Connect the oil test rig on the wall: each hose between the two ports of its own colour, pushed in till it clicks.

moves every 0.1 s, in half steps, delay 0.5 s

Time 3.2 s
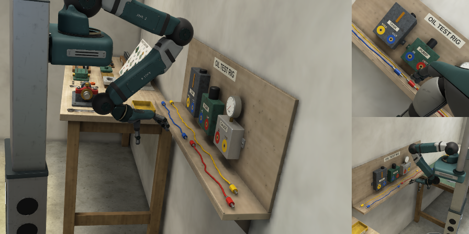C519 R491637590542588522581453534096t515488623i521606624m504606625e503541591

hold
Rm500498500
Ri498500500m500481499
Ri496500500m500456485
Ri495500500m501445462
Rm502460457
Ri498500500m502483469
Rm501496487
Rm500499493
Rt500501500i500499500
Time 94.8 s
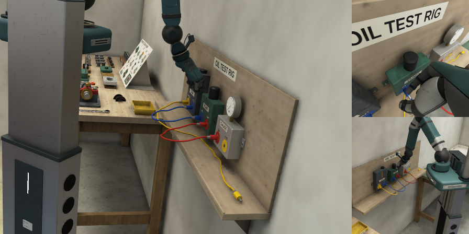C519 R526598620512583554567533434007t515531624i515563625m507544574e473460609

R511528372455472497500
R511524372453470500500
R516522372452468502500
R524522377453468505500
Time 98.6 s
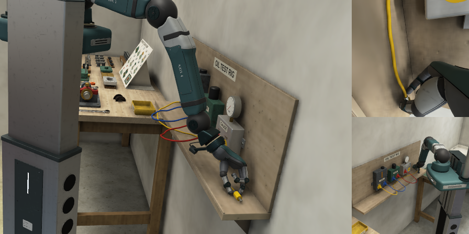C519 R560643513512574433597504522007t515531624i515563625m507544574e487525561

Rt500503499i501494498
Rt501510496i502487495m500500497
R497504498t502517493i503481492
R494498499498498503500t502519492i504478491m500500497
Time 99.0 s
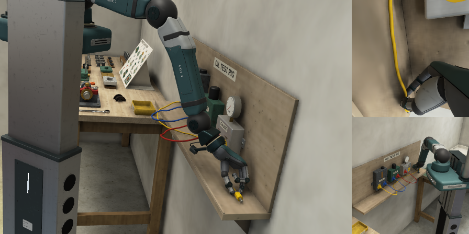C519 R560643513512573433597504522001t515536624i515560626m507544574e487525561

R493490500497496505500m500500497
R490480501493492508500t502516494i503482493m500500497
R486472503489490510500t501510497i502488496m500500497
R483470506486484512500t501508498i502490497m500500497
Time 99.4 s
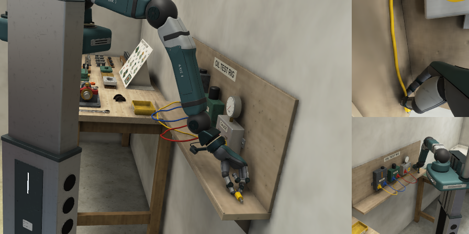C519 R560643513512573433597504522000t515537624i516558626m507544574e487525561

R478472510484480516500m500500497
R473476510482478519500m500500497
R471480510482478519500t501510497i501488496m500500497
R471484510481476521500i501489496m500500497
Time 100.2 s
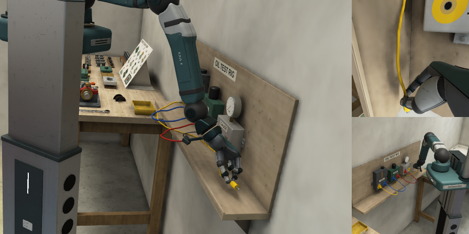C519 R554635514514565425591522536000t515537624i517557626m507544566e487514561

R473490519482474519500
R474490520483474518500
R474490520483474518500
R475492522484472516500
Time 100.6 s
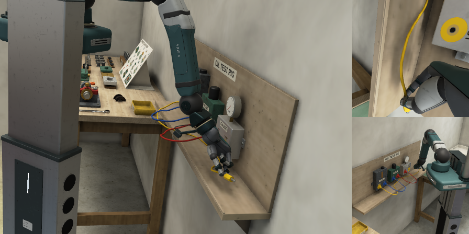C519 R548632517519556420579540547000t515537624i516556626m507545563e487507562

R477492526484472516500
R478492529484472516500
R480492530485472514500
R481494533483470513500
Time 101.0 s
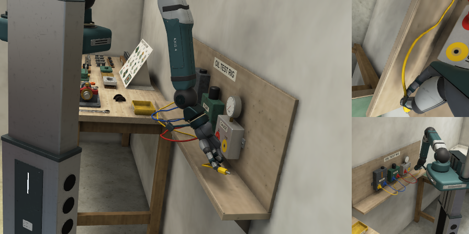C519 R543629521528548417562557554000t515537624i516556626m507545563e486502563

R482494534483470513500
R484494535483470513500
R485494537483470513500
R486496538484470511500
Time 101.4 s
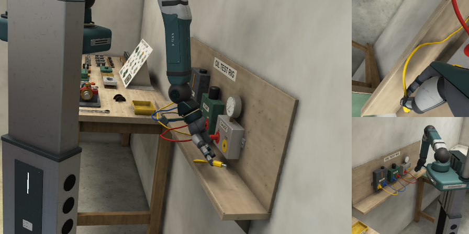C519 R539627527540542419542570557000t515537624i516556626m507545563e486498565

R487496537484470511500
R490496536484470511500
R491496534484470511500
R492498533484470511500
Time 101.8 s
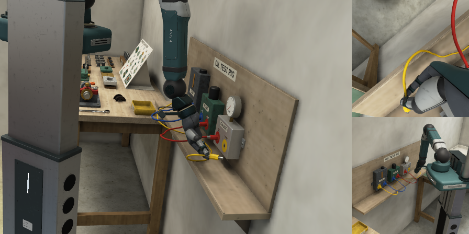C519 R536626534554537424522581555000t515537624i516556626m507545563e487495568

R495500532485470510500
R499502525486474508500
R501502517489478507500
R502502513492486505500
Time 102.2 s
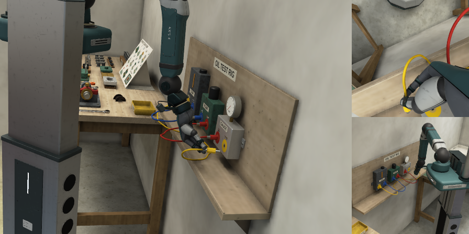C519 R533625543567533434503588547000t515537624i516556626m507545563e487493571

R502502508495492501500
R502502504497496501500
hold
hold
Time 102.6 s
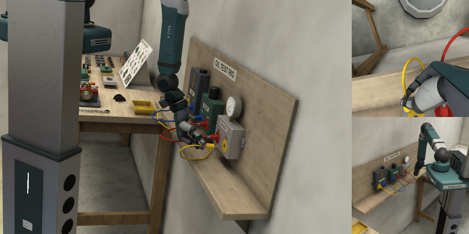C519 R533624549578532445488592536000t515537624i516556626m507545563e488492574

hold
R502502501499498497500
R504502500496498495500
R507502500495498492500
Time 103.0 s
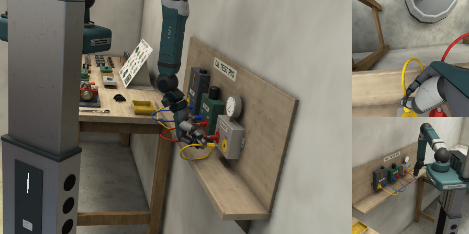C519 R534625551581531450483594531000t515537624i516556626m507545563e489493575

R509502501496498491500
R512504503496498491500
R514504504495496492500
R514502504497498493500
R512500503
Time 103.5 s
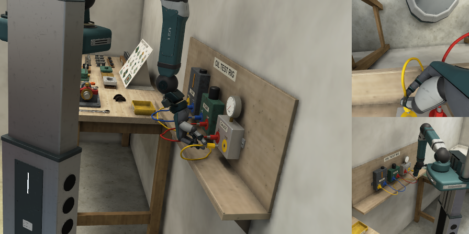C519 R534625552582529451484594530000t515537624i516556626m507545563e489494575

R508500502
R508500502
R508500502502500501500
R506500501
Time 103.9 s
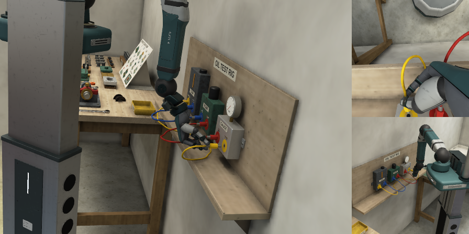C519 R537626552584523452489596526000t515537624i516556626m507545563e490497575

R505498503
R505498503
hold
R504500500t501512496i502488495
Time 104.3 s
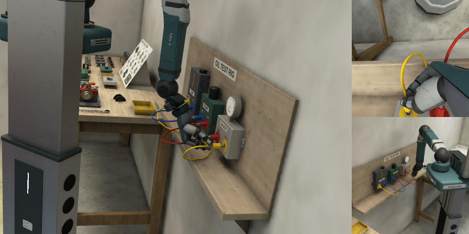C519 R539626552585521452491596526000t515537624i516556626m507545563e491498576

Rt501514496i502486495
Rt501516495i503484494
Rt501517494i503482493
Rt502520492i504479491
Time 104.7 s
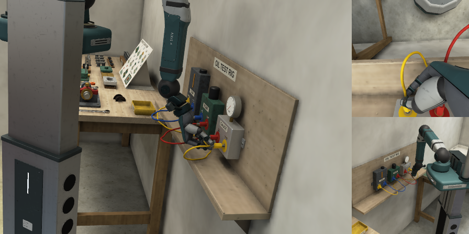C519 R540625553585522452490596527000t515537624i516556626m507545563e491498576

R509500501500500500500
R514498504502500501500
R519498504
R521498503
R521498503501500498500
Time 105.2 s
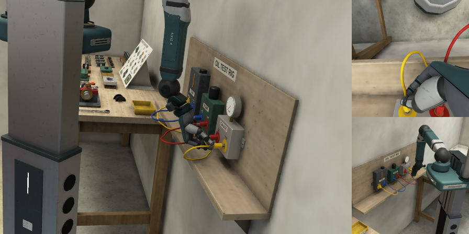C519 R540625553585522452490596527000t515538624i516556626m507545563e491498577

R524496503501500498500
R528496503
R533496503501500498500
R536496503501500498500
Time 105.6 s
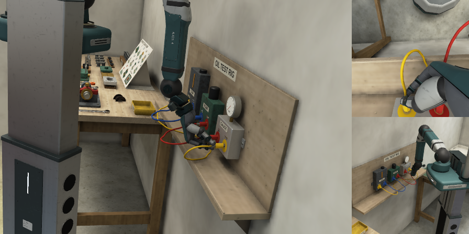C519 R542626553585523452490595528000t516538624i516556626m507545563e491497577

R538494502501500498500
hold
R538494499
hold
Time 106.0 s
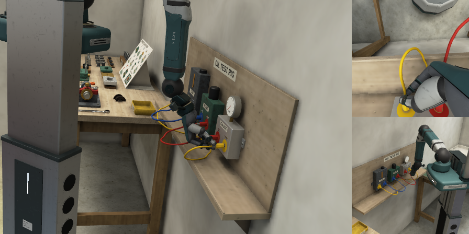C519 R543625554585524452490595529000t519538624i516557626m507545563e491497578

hold
R514498497499502497500t497517494i503483493
R498502492t496503498i501497498m500500503
R492502493t495487500i498512500m500497508
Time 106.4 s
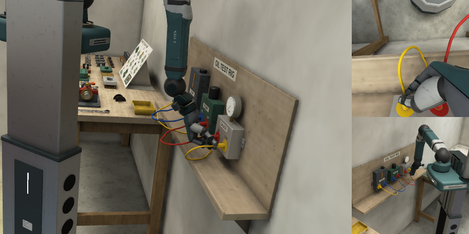C519 R544625555584525452489595531000t520537624i517556626m507545563e491497579

R488496497500502500500t496482500i498518500m500499508
R484484500502504501500t497482500i498518500m499501506
R481472496503506502500t499491500i499509500m499501506
R481454489507508504500m499500506
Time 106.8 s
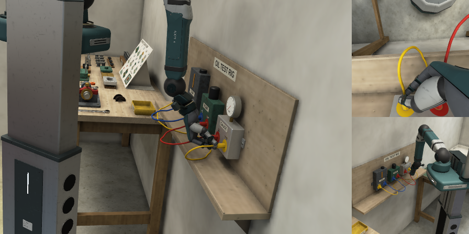C519 R544625554584525452489595530000t520538624i518556626m507545563e491497578

R483436481508512507500m500500503
R485420470511516509500i500499500m500500499
R488410462513520510500t500501500
R491402457514522511500
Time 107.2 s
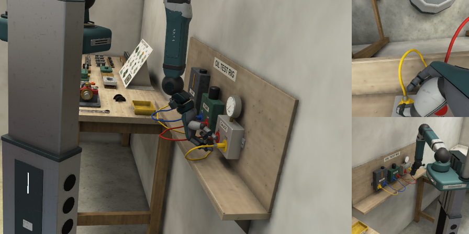C519 R541623554583525451490594531024t515520624i516574625m506544572e491495578

R493402454514524511500
R493402454514526511500
R488408462515528506500
R469434489516534496500
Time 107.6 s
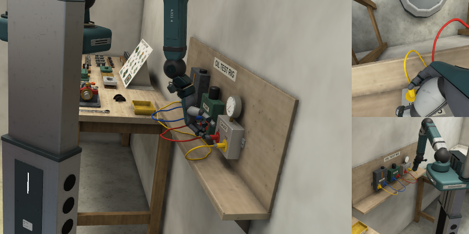C519 R537609549576533445488591539026t515519624i515575626m506544575e484481577

R452474518516538481500
R450518545513532475500
R453550560508522470500
R459564562505512473500
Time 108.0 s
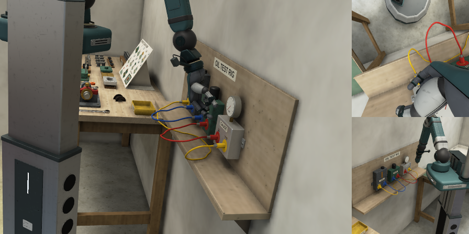C519 R535589540563545437490586551025t515519624i515574626m506544574e471464578

R465564558505506475500
R473554549505504480500
R479542539503502483500
R486530527502500489500
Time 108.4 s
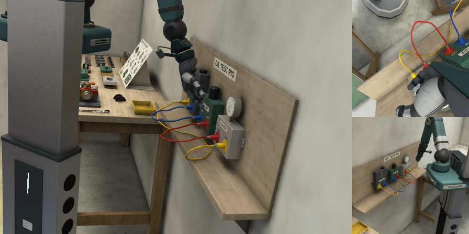C519 R525586545553544428514579559025t515519624i515574626m506544574e464457581

R491518518501500494500
R497510510
hold
hold
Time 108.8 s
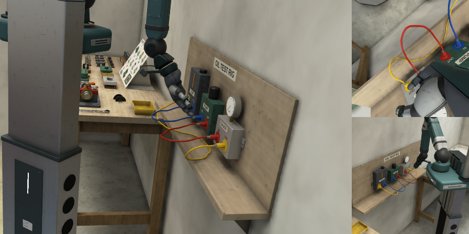C519 R518598556555538426531574560025t515519624i515574626m506544574e474466581

hold
hold
hold
hold
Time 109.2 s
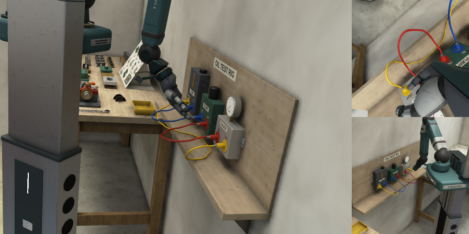C519 R517602559557536426534572561025t515519624i515574626m506544574e479471582

hold
hold
hold
hold
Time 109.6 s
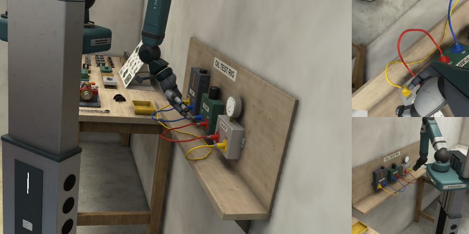C519 R517602559557536426534572561025t515519624i515574626m506544574e479471582

hold
hold
hold
hold
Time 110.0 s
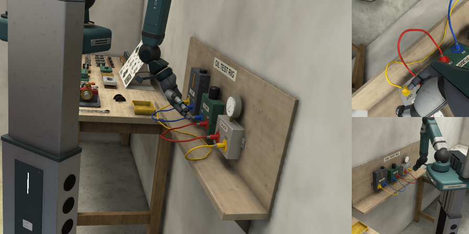C519 R517602559557536426534572561025t515519624i515574626m506544574e479471582

done
